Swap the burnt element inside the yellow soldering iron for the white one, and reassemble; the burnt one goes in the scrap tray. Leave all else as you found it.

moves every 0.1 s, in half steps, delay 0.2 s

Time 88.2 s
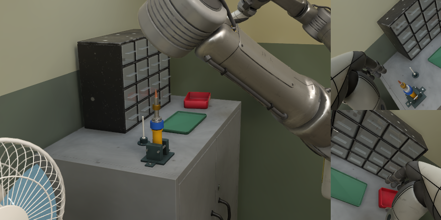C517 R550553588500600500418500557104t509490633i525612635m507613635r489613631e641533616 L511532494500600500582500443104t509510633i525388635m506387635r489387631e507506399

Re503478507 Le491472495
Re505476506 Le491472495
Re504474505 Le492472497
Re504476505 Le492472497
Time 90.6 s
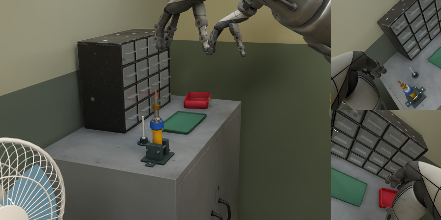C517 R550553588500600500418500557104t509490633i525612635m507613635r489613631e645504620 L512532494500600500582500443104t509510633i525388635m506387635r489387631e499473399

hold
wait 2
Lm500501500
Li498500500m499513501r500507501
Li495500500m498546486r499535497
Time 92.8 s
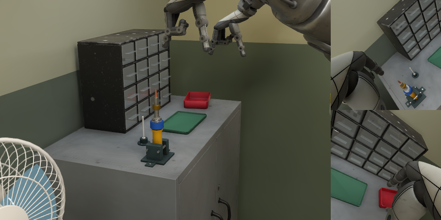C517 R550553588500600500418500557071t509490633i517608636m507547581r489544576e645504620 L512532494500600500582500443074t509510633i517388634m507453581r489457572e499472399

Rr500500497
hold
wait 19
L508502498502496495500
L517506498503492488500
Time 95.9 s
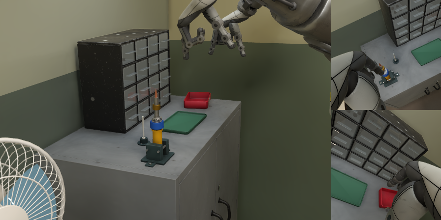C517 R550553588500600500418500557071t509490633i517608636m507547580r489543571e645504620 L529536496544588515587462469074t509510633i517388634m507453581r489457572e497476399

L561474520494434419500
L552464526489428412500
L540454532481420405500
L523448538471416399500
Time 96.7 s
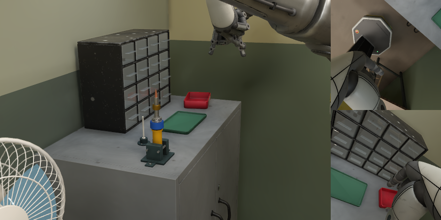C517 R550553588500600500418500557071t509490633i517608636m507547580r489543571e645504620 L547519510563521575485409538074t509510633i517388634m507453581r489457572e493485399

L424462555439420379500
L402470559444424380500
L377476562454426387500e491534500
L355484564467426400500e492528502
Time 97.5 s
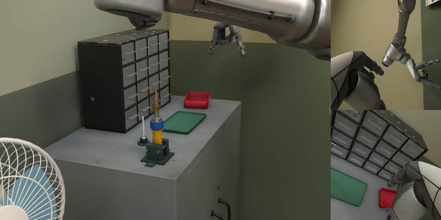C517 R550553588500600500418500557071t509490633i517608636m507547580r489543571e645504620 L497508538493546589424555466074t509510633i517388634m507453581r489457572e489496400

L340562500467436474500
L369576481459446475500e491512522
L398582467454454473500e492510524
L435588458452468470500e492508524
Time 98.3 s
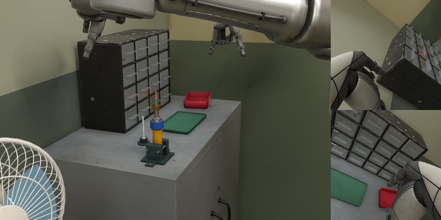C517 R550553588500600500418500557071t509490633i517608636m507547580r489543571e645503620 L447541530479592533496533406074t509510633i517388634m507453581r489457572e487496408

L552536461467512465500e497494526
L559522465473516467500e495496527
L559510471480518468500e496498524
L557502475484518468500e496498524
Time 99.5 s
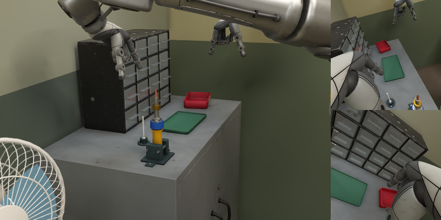C517 R550553588500600500418500557071t509490633i517608636m507547580r489543571e645504620 L477550513536593490475500403074t509510633i517388634m507453581r489457572e486493415

hold
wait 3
L504498498
hold
hold
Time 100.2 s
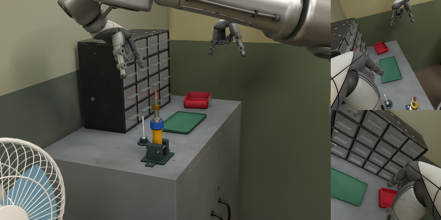C517 R550553588500600500418500557071t509490633i517608636m507547580r489543571e645504620 L477550512537592490474500403074t509510633i517388634m507453581r489457572e486493415

hold
R500498491498498501500t501504501i500501500 L501504497t501496501i500507501
R497500479498496501500t501508501i499497500 L501514497t501492501i499510501
R493502463496492502500t502510501i500494500 L504524498t502490501i500512501
R489502450493486503500t502510500i500491500 L504528498499500498500t502490500i500511500
R484502435487478506500t502509500i500490499 L501526497t502491500i500511500
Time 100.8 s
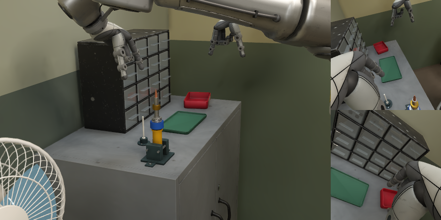C517 R549553586500600499417500555064t510496634i516605636m507547580r489543571e643504620 L477552512537592490474500403064t510504634i516396635m507453581r489457572e485495415

R481504425484472508500t502509497i500490496 L501518497t502491500i500511500
R481504420480470510500t502510494i500490493 Lt502490500i500505500
R482504422480470510500t503510490i500491490 L504500498t501495500i500501500
R484504430484474508500t502510491i500491492 Lt500491499i500511499m500500498r500500499
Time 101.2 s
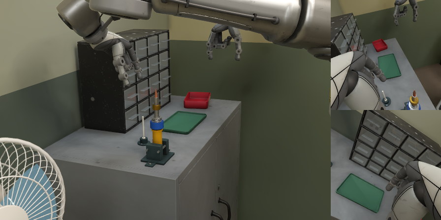C517 R545554571496599489408501540044t512509633i517591633m507547580r489543571e638508621 L477557512538592489474500403045t512492634i516410635m507453581r489457572e485497416

R485502443489482505500t502510494i500491495 Lt500501500i500502500m500501500r500500499
R491502458493490503500t502509497i501490498 Lt500499500r499500500
R496500473495494503500t501506499i501494499 Lt500500501i500496500m500500501r500500501
R500500487i501495500 Lt500498500i500499500
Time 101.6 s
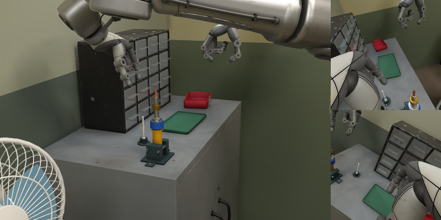C517 R541555557495597478403500524025t515522623i517579624m507547580r489543571e632513621 L477557512538592489474500403036t513486634i516416635m507453580r489457571e485497415

Rt500503500i500498500
Rt499494502i500499500
R502498499t500503499i501493498m500500499r500500498
Rt500502500i500499500m499500500r500501500
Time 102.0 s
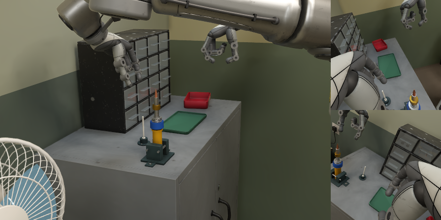C517 R541555554494597477403500523017t516526622i518573624m507547580r489543571e632514621 L477557512538592489474500403036t513485634i516413635m507453580r489457572e485497415

Rt500505499i500498500r500501500
R504498498i499504501r500500501
R505496497
hold
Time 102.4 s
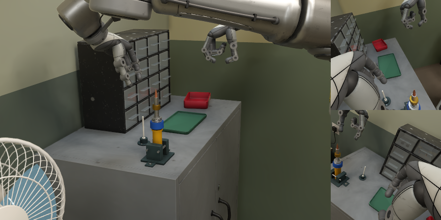C517 R541555554494597476403500523015t516528622i518571623m506547580r489544571e632514621 L477557512538592489474500403036t513485634i516413635m507453580r489457572e485497415

hold
hold
L509504505502514499500t500499500i500503500
L516512510502528499500t501497500e491514546
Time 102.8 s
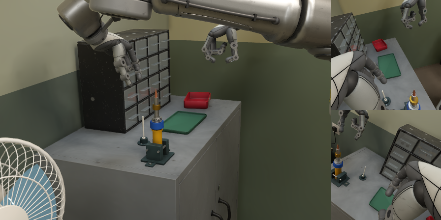C517 R541555554494597477403500523016t516528622i517573624m506547580r489544571e632513621 L477557512538592489474500403036t513485634i516413635m507453580r489457572e485497415

L522522514500542500500i500503500
L530526516501556502500t500497500i500504500m500500499r500500499
L538534515500572500500t500489498i501513498m500500497r500500497
L543538510500582500500t500499500i500499500m499500500r500500499e499540607
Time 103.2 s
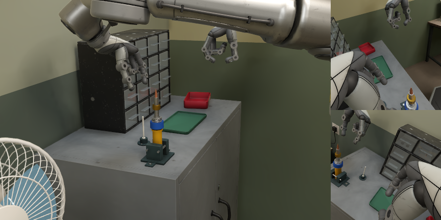C517 R541555554494597477403500523016t516528622i517573624m506547580r489544571e632513621 L481562514533592479446501416031t513482634i516417635m507453580r489457572e483502427

L542540504500586500500t500502500i500496500m500500501r500500501e506536604
L540538496499588503500i499493501e510530595
L535538490499588503500e514528584
L531536487500586500500e514528575
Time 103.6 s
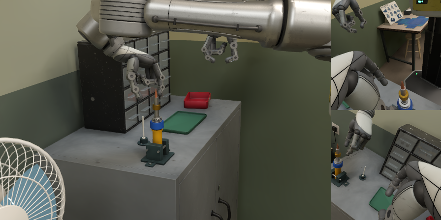C517 R541555554494597477403500523016t516528622i517573624m506547580r489544571e632513621 L489570515515592464407501464030t513481634i517417635m507453580r489457571e484509446

L523534484500586500500e515516568
L518532482499588503500e520486564
L515532480499588503500e525452561
L510528480501588502500e527438556
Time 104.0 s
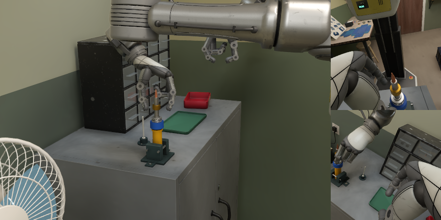C517 R541555554494597476403500523016t516528622i517573624m506547580r489544571e632514621 L493579512490592463404501527031t513481634i516417635m507453580r489457572e487511459

L506524479500588500500e528442549
L502520481500588500500e520462532
L498516483501586502500e509482514
R498498496 L497514486501586502500e512468510
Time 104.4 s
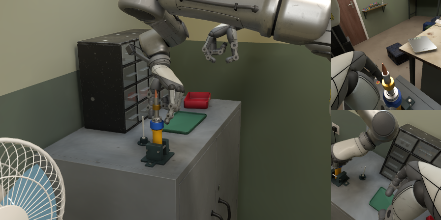C517 R542555554494597476403500523016t516528622i517573624m506547580r489544571e632513621 L493584509469592477441501581031t513481634i516417635m507453580r489457572e492499468

L498508487501586502500e511462504
L499502489500586500500e503470488
L500498491500586500500
L500498491502584499500
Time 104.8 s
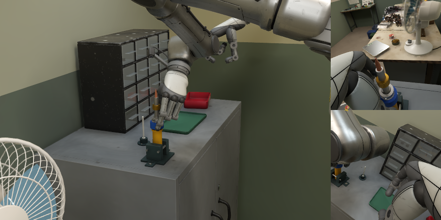C517 R541555554494597476403500523016t516528622i517573624m506547580r489544571e632513621 L492587508461592500502500600031t513481634i516417635m507453580r489457572e493492467

L500500491502576499500
L498500492503564501500
L499498494501548502500
L500498496500534500500
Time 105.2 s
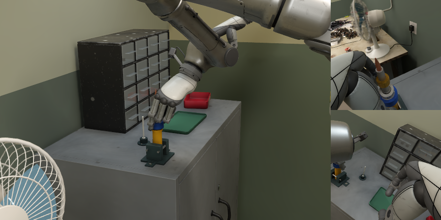C517 R541555554494597476403500523016t516528622i517573624m506547580r489544571e632514621 L492587508467592520551500586031t513481634i516417635m507453580r489457572e491490461

L501498497502518499500
hold
hold
hold
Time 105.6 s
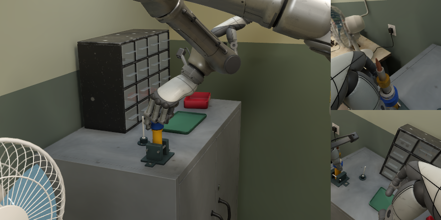C517 R541555554494597476403500523016t516528622i517573624m506547580r489544571e632514621 L492587508472592527569499573031t513481634i516417635m507453580r489457572e489489454

hold
hold
L499498498
L498498496
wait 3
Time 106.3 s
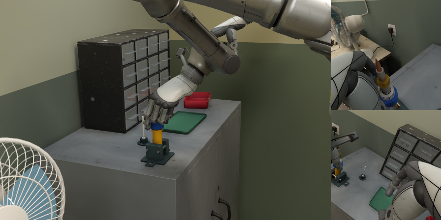C517 R541555554494597476403500523016t516528622i517573624m506547580r489544571e632514621 L492587508472592527568499573031t513481634i516417635m507453580r489457572e489489454

L502498499t500496500i500504500
L503496501t501495500i500505500
L502496499500498500500i500505500
Lt500496500i500505500
Li500505500
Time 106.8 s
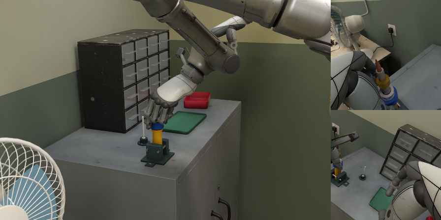C517 R541555554494597476403500523016t516528622i517573624m506547580r489544571e632514621 L492586508472592527568499573025t514478634i516421635m507453580r489457572e489489454

L502500499500498500500t500497500i500505500
Lt500502500i500502500
L501500497500496500500t501486497i502515496m500500499r500500498
L502502499500484500500t503471491i505530489m500500496r500500497
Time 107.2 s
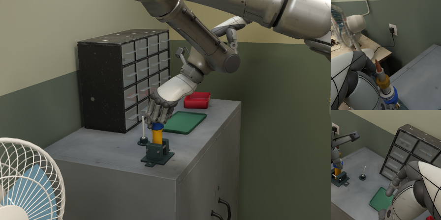C517 R541555554494597476403500523016t516528622i517573624m506547580r489544571e632514621 L492586508472592526567499574022t514476634i516424636m507453580r489457572e490489455

L503504501500468500500t505459484i507539482r500500497
L504506503498444501500t504460484m500500497r500500497
L503508505498422501500t504461485i505538483m500500497r500500497
L503512505500402500500t504461484m500500497r500500497
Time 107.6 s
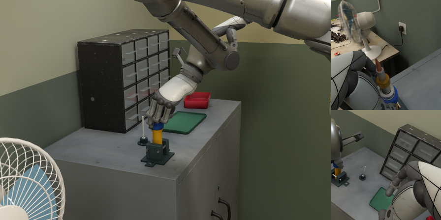C517 R541555554494597477403500523016t516528622i517573624m506547580r489544571e632514621 L492587508466592519547500588018t515474633i516427635m507453576r489457568e491490460

L501514506500390500500t504462485m500500497r500500497e512532548
L499514507499386498500t504462485m500500497r500499497e508536539
L498512505499384498500t504462485m500500497r500499497e499542521
L495512504499384498500t504462485m500500497r500499497e493542503
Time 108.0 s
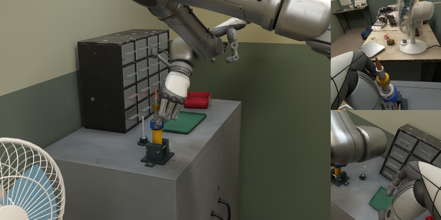C517 R542555554494597477403500523016t516528622i517573624m506547580r489544571e632514620 L492587508462592489472500596017t515472633i517426635m507453572r489456564e493495470

L495512503499384498500t504462485m500500497r500499498e488538490
L494512501502384499500t504462485m500499498r500499498e482530471
L493512499502384499500t504462485m500499498r500499499e476526454
L492512497501384497500t504462485r500499499e470528428
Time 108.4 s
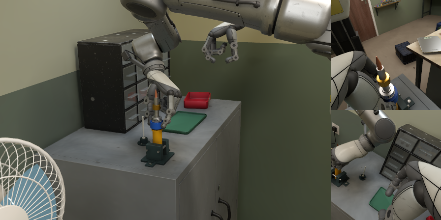C517 R541555554494597476403500523016t516528622i517573624m506547580r489544571e632514621 L492587509484592464409500541017t515473633i518426635m507452569r489455561e491500467

L492514497501384497500t504462485e463542396
L493514495500384500500t504462485e465540373
L494512492500384500500t504462485e475526361
L494512492502382499500t504462485e487516353
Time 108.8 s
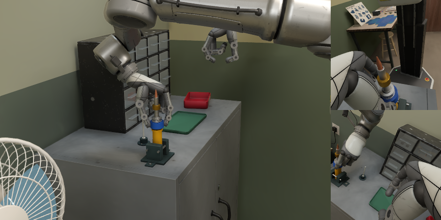C517 R541555554494597476403500523016t516528622i517573624m506547580r489544571e632514621 L492587509516592464409499458018t515473633i518427635m507452568r489454560e484505446

L496512491502384499500t504462485e500494362
L497512490502396499500t504461485e511470390
L500512491502410499500t504461485e517452425
L501506493502428499500t504462485e518446455
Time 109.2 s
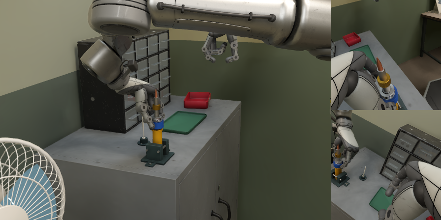C517 R541555554494597477403500523016t516528622i517573624m506547580r489544571e632513621 L491587508537592487469499405018t515473633i518427635m507452568r489454560e484501419

L502502495502448499500t504461485
L503502496500472500500t504461485
Lt504461485
Lt504461485
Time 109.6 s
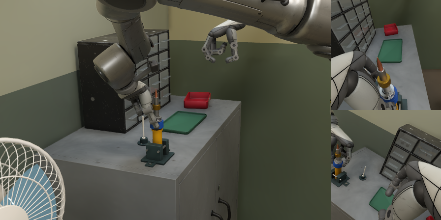C517 R541555554494597476403500523016t516528622i517573624m506547580r489544571e632514621 L491587508540592503507500400018t515473633i517427635m507452568r489454560e487492412

Lt504461485
L503502496t503470490i504530489
L503498496t501490498i501511498
L502496499501502502500t500501500i501500500
L502496499501518502500i500500499
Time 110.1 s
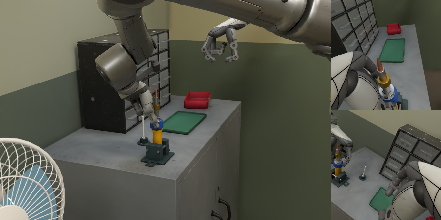C517 R541555554494597477403500523016t516528622i517573624m506547580r489544571e632514621 L491587508540592503509500400018t515473633i517426635m507452568r489454560e487490412

L503498501500538500500t500500499i500499500
L502498504500560500500t500500499e479568530
L503498505500578500500t500502500i500498500e479562561
L505498506500596500500t499504500i500497500
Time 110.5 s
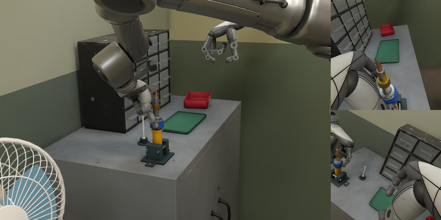C517 R541555554494597477403500523016t516528622i517573624m506547580r489544571e632513621 L491586508539592495489500401022t514475633i517423635m507452568r489454560e485498414

L508500507500610500500t499503500e488552622
L510500506499616498500i500499500m500501503r500501502e499542636
L511498504499616498500t500501501m500501506r500501506e508534636
L512498501498616501500t500500501m500500506r500503507e517522627
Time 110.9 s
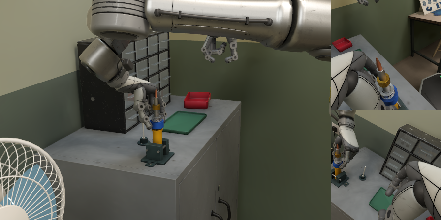C517 R541555554494597477403500523016t516528622i517573624m506547580r489544571e632513621 L491586508526592472425500434027t514479633i517421635m507452568r489454560e482509436

L511498499499616503500i499500500m500500507r500502507e522512614
L511496499499616503500t500499500m500500506r500501505e524506595
L512498497499616503500m500501505e527480583
L509498496499616503500r500500502e532442571
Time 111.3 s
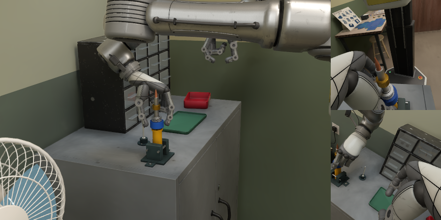C517 R541555554494597477403500523016t516528622i517573624m506547580r489544571e632513621 L492586508496593462401501513026t514479634i516421635m507453576r489457568e486511457

L507496492499616503500e534424561
L506496488499616503500e524442535
L504498489499616503500e519444517
L501498488501616502500e513446498
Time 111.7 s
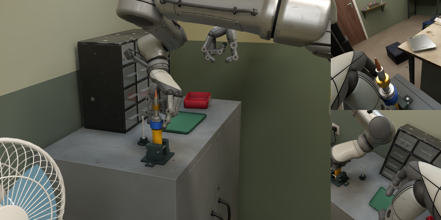C517 R541555554494597476403500523016t516528622i517573624m506547580r489544571e632513620 L492586509471593476437500577026t514479634i516421635m507453579r489457571e491501467

L498498487501614502500e501458475
L499498489500604500500
L499498489500588500500
L500498491503568501500
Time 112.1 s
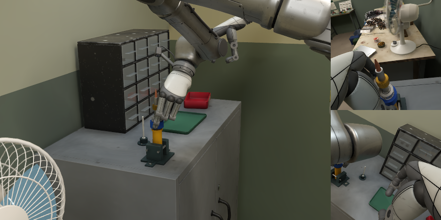C517 R541555554494597476403500523016t516528622i517573624m506547580r489544571e632514621 L492586508463592510527500596025t514479634i516421635m507454579r489457571e492489463

L501498493503550501500
L500498496502526499500
L501498497500508500500
L502500499
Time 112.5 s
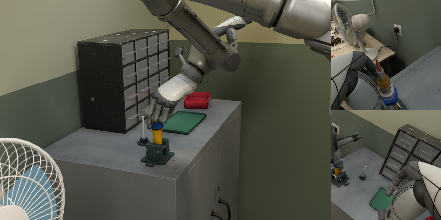C517 R541555554494597476403500523016t516528622i517573624m506547580r489544571e632514621 L492586508471592525566500575025t514478634i516421635m507454579r489457571e490488456

hold
hold
hold
Lt500497500i500503500
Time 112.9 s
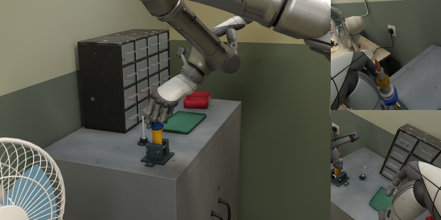C517 R541555554494597476403500523016t516528622i517573624m506547580r489544571e632514621 L492586508472592526568500573025t514478634i516421635m507454579r489457571e490488455

Lt501496500i500504500
L501498497502498499500i500504500
Lt501496500i500504500
L501498497500498500500t500501500i500505500
L501498497500496500500t500494499i501507499
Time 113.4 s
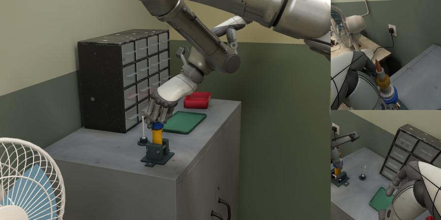C517 R541555554494597476403500523016t516528622i517573624m506547580r489544571e632514621 L492586508472592527568499574021t514476634i516424635m507454579r489457571e490488455

L502500499500484500500t501485496i502515496m500500497r500500497
L503502501500466500500t502476494i503521493
L504502503500442500500t502477494m500500496r500500497
L502502504498422501500t502477494i503521494m500500497r500500497
